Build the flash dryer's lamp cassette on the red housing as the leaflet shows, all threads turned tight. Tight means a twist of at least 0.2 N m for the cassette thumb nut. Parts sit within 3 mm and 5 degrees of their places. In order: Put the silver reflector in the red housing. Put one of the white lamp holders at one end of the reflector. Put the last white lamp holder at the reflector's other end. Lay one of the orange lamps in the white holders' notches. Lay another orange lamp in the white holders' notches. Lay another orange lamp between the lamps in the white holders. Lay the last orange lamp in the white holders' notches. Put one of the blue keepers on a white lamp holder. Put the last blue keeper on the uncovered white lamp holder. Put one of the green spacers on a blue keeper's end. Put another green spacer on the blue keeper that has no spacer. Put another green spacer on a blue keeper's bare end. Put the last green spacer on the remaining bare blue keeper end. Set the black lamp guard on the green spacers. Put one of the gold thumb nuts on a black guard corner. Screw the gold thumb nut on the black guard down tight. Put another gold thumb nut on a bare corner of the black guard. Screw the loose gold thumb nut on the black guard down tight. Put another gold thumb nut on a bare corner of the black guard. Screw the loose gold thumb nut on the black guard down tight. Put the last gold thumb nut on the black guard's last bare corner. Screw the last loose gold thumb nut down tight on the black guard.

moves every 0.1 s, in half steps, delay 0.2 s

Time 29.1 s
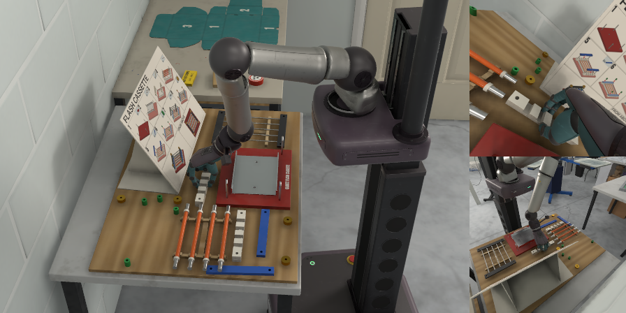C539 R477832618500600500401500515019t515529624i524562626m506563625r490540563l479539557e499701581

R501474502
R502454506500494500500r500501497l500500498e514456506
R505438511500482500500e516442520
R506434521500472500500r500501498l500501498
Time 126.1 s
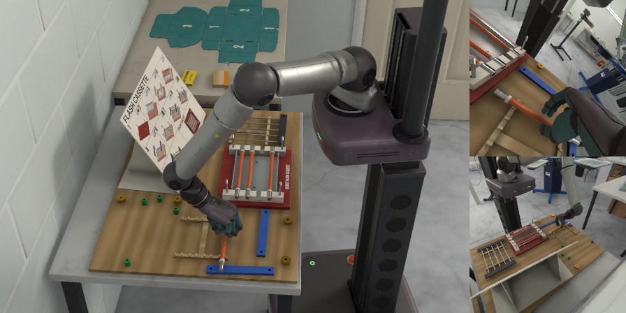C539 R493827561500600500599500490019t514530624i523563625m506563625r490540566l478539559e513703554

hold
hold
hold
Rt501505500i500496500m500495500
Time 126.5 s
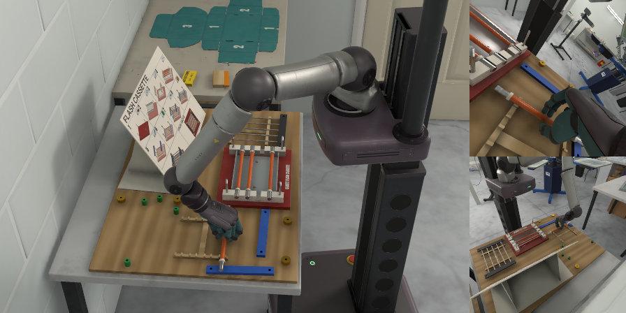C539 R493830561500600500599500490019t514530624i523563625m506563625r490540566l478539559e513705554

hold
Ri500496500m500495500
Rt500504500i500496500m500495500
Rt500499500i500496500m500499500
Rt500500499i500499500m500498499
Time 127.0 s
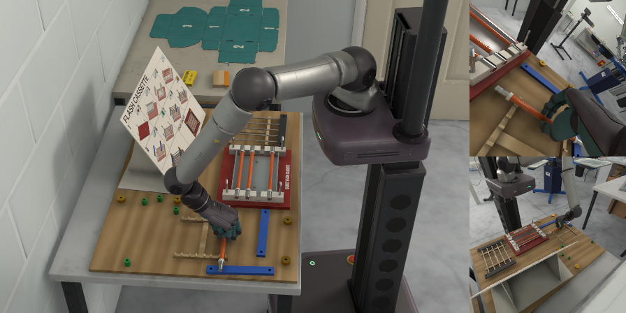C539 R493830561500600500599500490010t515534624i523559625m507559626r490540566l478539559e513705554

Rt500506498i500499499m500497498
Rt501512497i499497499m499495498r500500497l501500498
Rt501514496i499495498m499494497
Rm499493497r500500497l501501497
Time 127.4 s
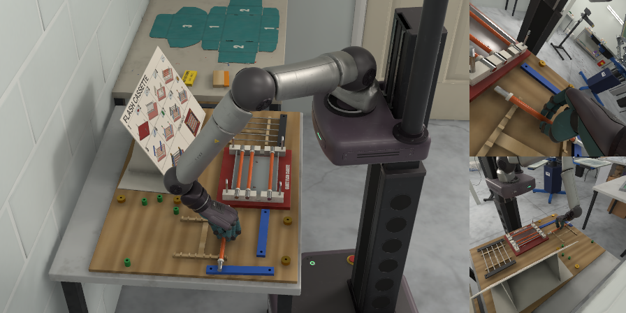C539 R493830561500600500599500490009t515534624i524558625m507557625r490540566l478539559e513705554

Ri499494498r500500497
Rl501500498
R501490502r500500497l500500498
R501474502
R505456511r500501497l500500498
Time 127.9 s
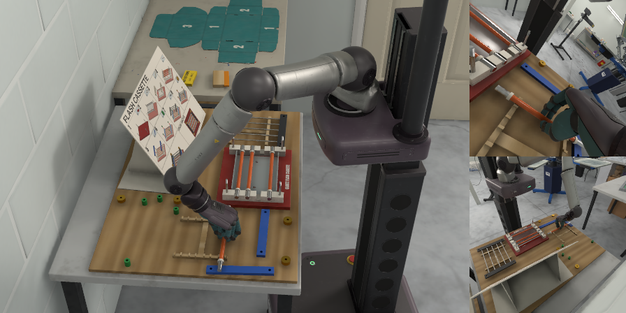C539 R493830561500600500599500490007t515536624i523557625m506557625r490540561l479540556e513705554

R514442527
R526442555r500501498l500501498
R536454584
R544470606
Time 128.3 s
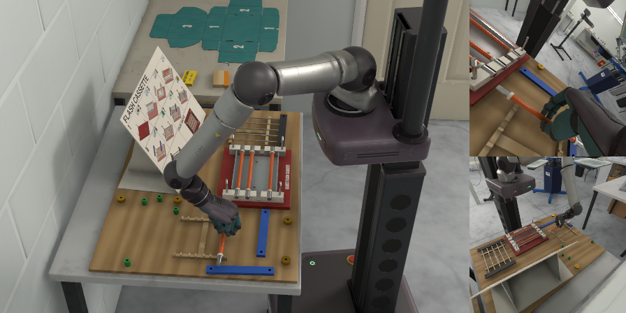C539 R493825563500600500599500490007t515535624i523557625m506557625r490540558l479540553e514700554

R549484617r500501499l500501499
R553492622
R555496622e476484548
R555498622r499501499
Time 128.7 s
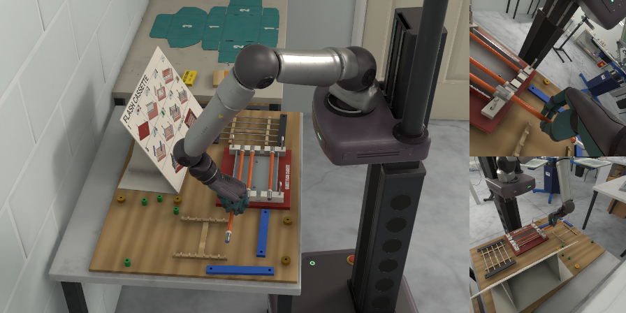C539 R500819578500600500599500490007t515535624i523557625m506557625r490541557l478541552e514692559

R553498622
R553500622
R553502622
R551506617
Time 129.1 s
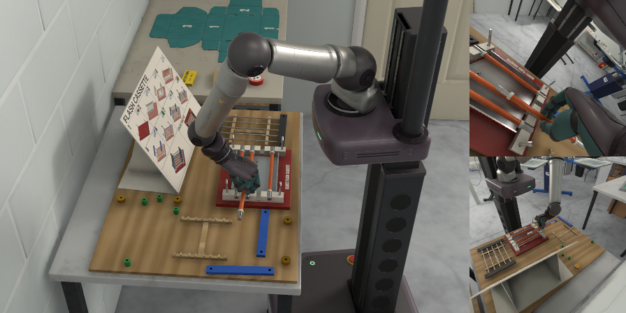C539 R508818598500600499599500490007t515535624i523557625m506557625r490542556l478542551e510690567

R546508607
R539510589
R530514564
R520514542
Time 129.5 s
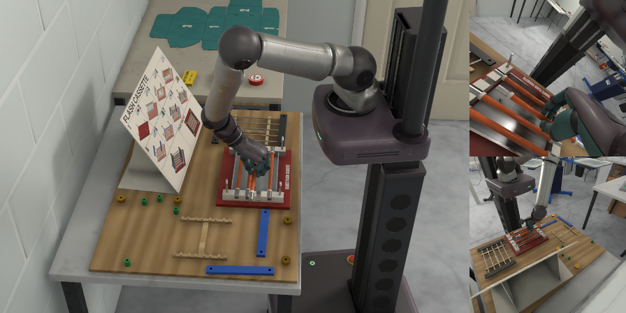C539 R517819618500600499599500490007t515535624i523557625m506557625r490542556l478542551e505691577

hold
hold
hold
hold
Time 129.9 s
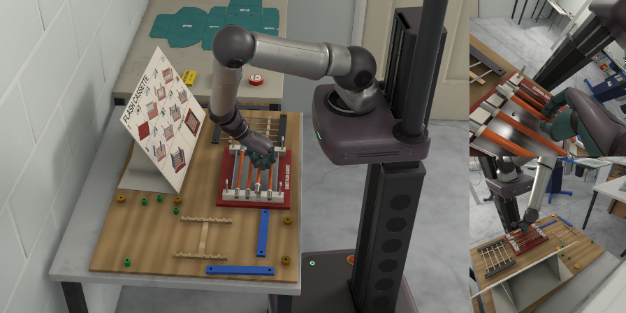C539 R520822626500600500599500490007t515535624i523557625m506557625r490542556l478542551e501694583

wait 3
R502500499
hold
hold
R502502499502498499500
R504506499502496499500
R503510497504494499500
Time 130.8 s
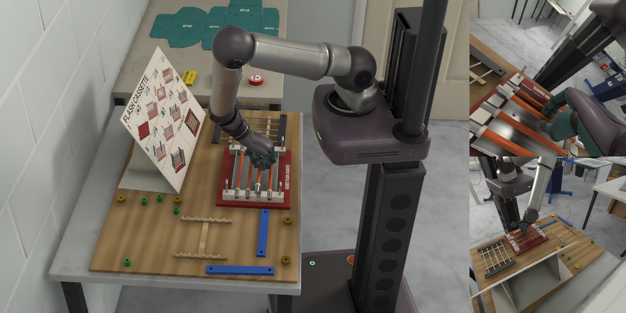C539 R520822626500600500599500490007t515535624i523557625m506557625r490542556l478542551e501694582

R504512499
R502514499
R502514499
R502514501i499493498m500494498r500501500
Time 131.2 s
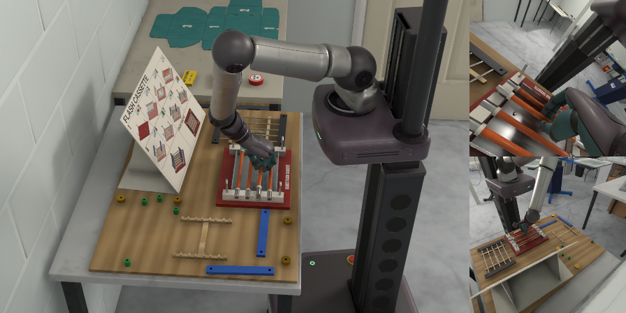C539 R521823626501600502600500492007t515535624i523557625m506557625r490542556l478542551e501696581

R502514501
R502512501
R502510499
hold
